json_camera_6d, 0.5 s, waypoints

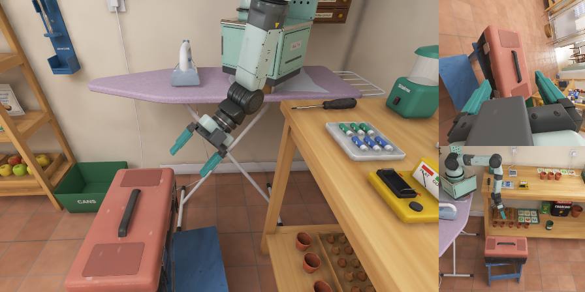R -78 40 596, -66 75 4, -69 -58 -42, 94. Camera 1224, 0 -81 -59
{"arm": {"position": [-0.078, 0.040, 0.596], "rotation": [0.294, 0.308, -0.905, -0.695, -0.581, -0.424], "gripper": 0.094}}

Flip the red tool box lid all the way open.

{"arm": {"position": [-0.119, 0.162, 0.690], "rotation": [0.426, 0.371, -0.825, -0.439, -0.713, -0.547], "gripper": 0.094}}
